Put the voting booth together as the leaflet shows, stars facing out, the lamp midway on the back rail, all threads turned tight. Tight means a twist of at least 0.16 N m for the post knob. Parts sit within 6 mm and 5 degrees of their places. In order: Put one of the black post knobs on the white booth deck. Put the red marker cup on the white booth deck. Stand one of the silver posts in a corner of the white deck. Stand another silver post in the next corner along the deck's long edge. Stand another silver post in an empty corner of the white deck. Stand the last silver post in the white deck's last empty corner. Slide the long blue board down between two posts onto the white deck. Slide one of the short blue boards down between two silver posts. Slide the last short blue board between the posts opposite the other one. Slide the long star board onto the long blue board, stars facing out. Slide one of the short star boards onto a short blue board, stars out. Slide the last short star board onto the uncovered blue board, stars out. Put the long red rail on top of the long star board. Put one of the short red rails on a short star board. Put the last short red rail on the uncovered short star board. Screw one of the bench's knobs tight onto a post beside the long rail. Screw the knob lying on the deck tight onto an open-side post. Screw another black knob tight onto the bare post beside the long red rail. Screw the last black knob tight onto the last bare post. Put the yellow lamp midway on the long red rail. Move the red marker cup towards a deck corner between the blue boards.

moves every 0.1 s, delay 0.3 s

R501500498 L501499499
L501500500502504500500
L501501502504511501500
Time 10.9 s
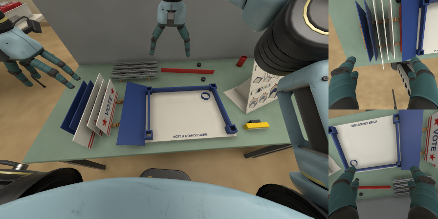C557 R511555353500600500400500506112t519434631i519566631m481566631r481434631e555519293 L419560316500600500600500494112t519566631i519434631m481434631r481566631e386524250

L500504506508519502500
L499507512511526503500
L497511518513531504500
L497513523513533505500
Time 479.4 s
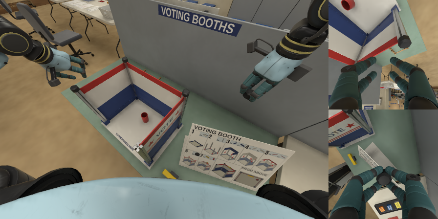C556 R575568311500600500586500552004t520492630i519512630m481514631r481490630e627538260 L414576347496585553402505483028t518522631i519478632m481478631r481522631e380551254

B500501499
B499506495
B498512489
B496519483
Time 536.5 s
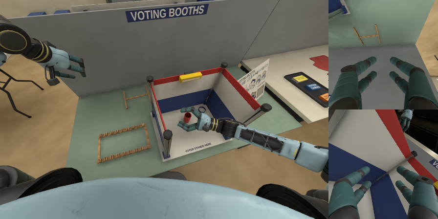C556 R530626321406509533516427567056t518464631i519536631m481536631r481464631e625580255 L414575347496585553402505483028t518522631i519478632m481478631r481522631e380551254

R535547504474530508500
R534547507475531509500
R533548511478532511500
R530546514480531512500
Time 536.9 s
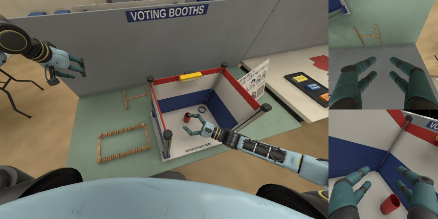C556 R541641322418518555542454578056t518464631i519536631m481536631r481464631e625583248 L414575347496585553402505483028t518522631i519478632m481478631r481522631e380551254

R524542517483529514500
R517534518487524514500
R508524517491518514500e478522501
R503515515494512512500
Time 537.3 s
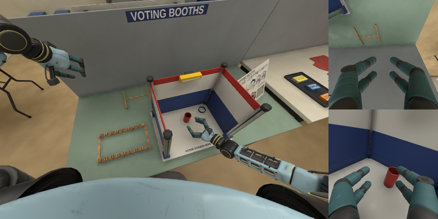C556 R551656326437525574571480568056t518464631i519536631m481536631r481464631e622591241 L414575347496585553402505483028t518522631i519478632m481478631r481522631e380551255

hold
R499502505
hold
hold
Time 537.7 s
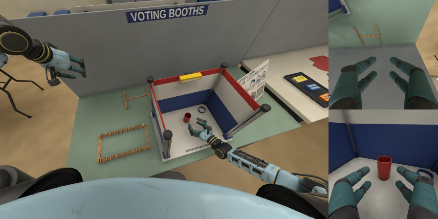C556 R554665332448525582584498554056t518464631i519536631m481536631r481464631e616599240 L414576347496585553402505483028t518522631i519478632m481478631r481522631e380551254

hold
hold
hold
R500499500
hold
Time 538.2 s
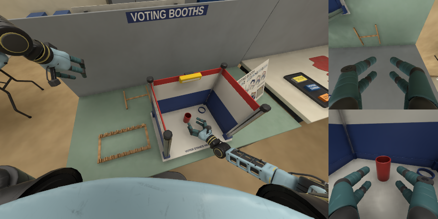C556 R554665332449525582585500553056t518464631i519536631m481536631r481464631e614600241 L414576347496585553402505483028t518522631i519478632m481478631r481522631e380551254

hold
R495501508500501500500
R490503516
R486505523
R485506524
R487506521
R489505518
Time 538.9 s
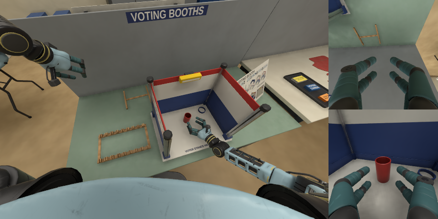C556 R553666335450525583585500552056t518464631i519536631m481536631r481464631e613601242 L414576347496585553402505483028t518522631i519478632m481478631r481522631e380551254

R491503514
R493503511
hold
R498501503
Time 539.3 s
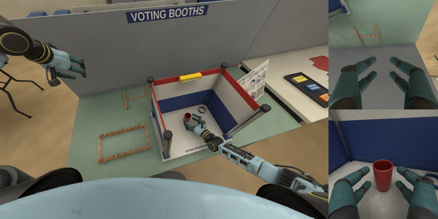C556 R548668342450524583585500552056t518464631i519536631m481536631r481464631e608605247 L414576347496585553402505483028t518522631i519478632m481478631r481522631e380551254

hold
hold
hold
Rt500505500i500495500m500495500r500505501
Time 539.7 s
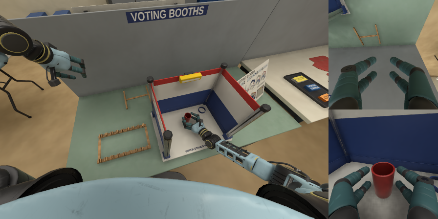C556 R546668345450525583586500552056t518464631i519536631m481536631r481464631e605606249 L414576347496585553402505483028t518522631i519478632m481478631r481522631e380551254

hold
Rt500505500i500495500m500495500
Rt500505500i500495500m500495500r500505500
Rt500505500i500495500m500495500r500505500
Rt500505500i500495500m500495500r500506500
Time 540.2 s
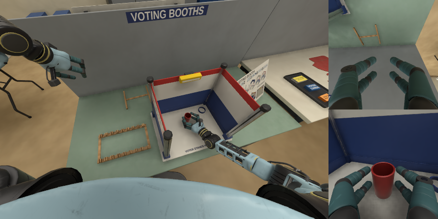C556 R546669345450525583586500552050t518467631i519534631m481534631r481467631e605606250 L414576347496585553402505483028t518522631i519478632m481478631r481522631e380551254

Rt501500500i500499500m500498500r500506500
Rt500503499i500495499m500494499r500506499
Rt500509498i500486497m500485496r500513496
Rt500514496i500478494m500477493r500521493
Rt500514496i500478493m500477493r500522493
